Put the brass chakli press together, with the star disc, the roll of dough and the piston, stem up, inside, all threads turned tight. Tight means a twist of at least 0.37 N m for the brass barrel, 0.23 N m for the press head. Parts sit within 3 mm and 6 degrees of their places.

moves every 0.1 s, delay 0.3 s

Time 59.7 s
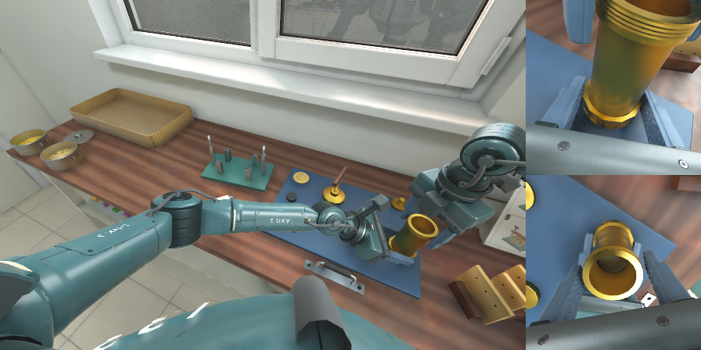C545 R583608313500600501552500415064e629533256 L585628313590543492491500400060e463588305

R500500500500504500500
R500500500500523500500
R500500500500544500500
R500500500500555500500
R500500500500557500500e499497501
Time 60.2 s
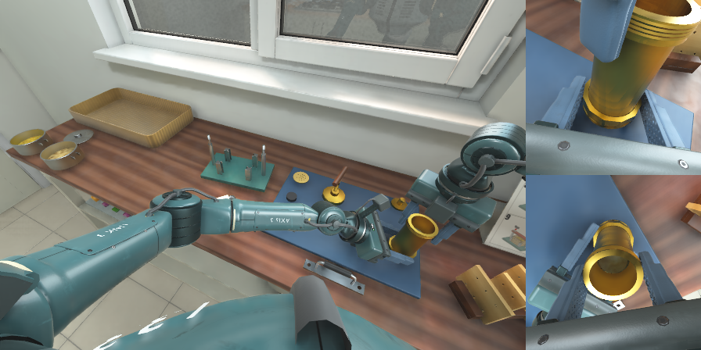C545 R583607313500600500566500425055e629533256 L585628313590543492491500400060e463588305

R500500500499557500500
R500500500499557500500
R500500499500558500500
R500500499500558500500e499497501
R500500499499557500500
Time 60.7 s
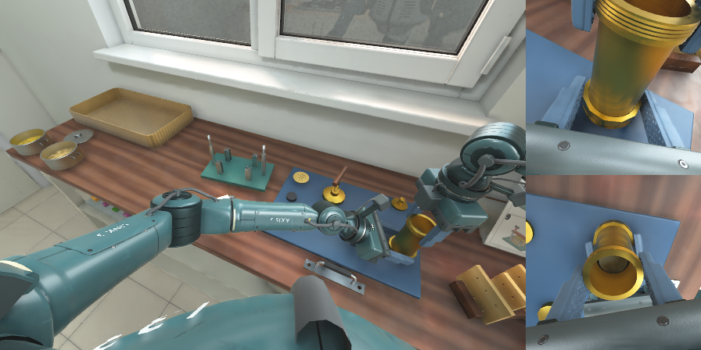C545 R583607313500600500476500403055e629533256 L585628313590543492491500400060e463588305

R500500499499557500500
R500500499499557500500
R500500499500557501500e500498499
R500500499500557501500
R499500499499557500500
